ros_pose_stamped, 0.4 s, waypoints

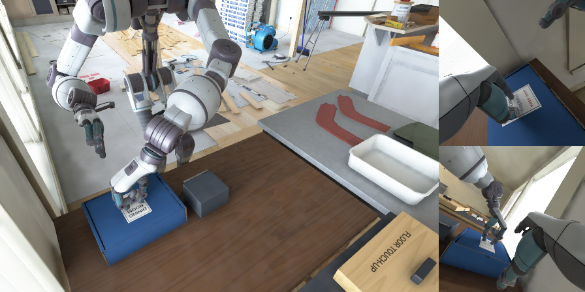R 494 -434 168, 69 -12 -72, 70 -13 70, 85, tips 21 -13 152, 22 129 153, 9 54 93. L 699 -411 95, 0 -1 -100, -4 100 -1, 12, tips 23 -35 153, 23 -80 155, 9 -54 93. Base. Camera 1277 -516 736, -64 47 -61, 58 82 3
right_pose: {position: {x: 0.4945, y: -0.4343, z: 0.1675}, orientation: {x: 0.712, y: 0.592, z: 0.244, w: 0.288}}
right_gripper: {position: 0.0847}
right_thumb: {thumb_x: 0.0212, thumb_y: -0.0135, thumb_z: 0.1516}
right_index: {index_x: 0.0220, index_y: 0.1287, index_z: 0.1531}
right_middle: {middle_x: 0.0088, middle_y: 0.0545, middle_z: 0.0930}
left_pose: {position: {x: 0.6987, y: -0.4111, z: 0.0948}, orientation: {x: 0.018, y: -1.000, z: 0.007, w: 0.001}}
left_gripper: {position: 0.0117}
left_thumb: {thumb_x: 0.0228, thumb_y: -0.0352, thumb_z: 0.1532}
left_index: {index_x: 0.0233, index_y: -0.0802, index_z: 0.1548}
left_middle: {middle_x: 0.0085, middle_y: -0.0544, middle_z: 0.0930}
base: {forward: 0.0000, left: 0.0000, turn_left: 0.000}

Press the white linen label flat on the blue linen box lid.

right_pose: {position: {x: 0.4946, y: -0.4347, z: 0.1670}, orientation: {x: 0.712, y: 0.592, z: 0.244, w: 0.287}}
right_gripper: {position: 0.0849}
right_thumb: {thumb_x: 0.0220, thumb_y: -0.0139, thumb_z: 0.1523}
right_index: {index_x: 0.0220, index_y: 0.1297, index_z: 0.1528}
right_middle: {middle_x: 0.0088, middle_y: 0.0544, middle_z: 0.0931}
left_pose: {position: {x: 0.6948, y: -0.4102, z: 0.0910}, orientation: {x: 0.019, y: -1.000, z: 0.008, w: 0.002}}
left_thumb: {thumb_x: 0.0227, thumb_y: -0.0353, thumb_z: 0.1541}
left_index: {index_x: 0.0232, index_y: -0.0806, index_z: 0.1549}
left_middle: {middle_x: 0.0085, middle_y: -0.0544, middle_z: 0.0937}
base: {forward: 0.0001, left: 0.0000, turn_left: 0.000}
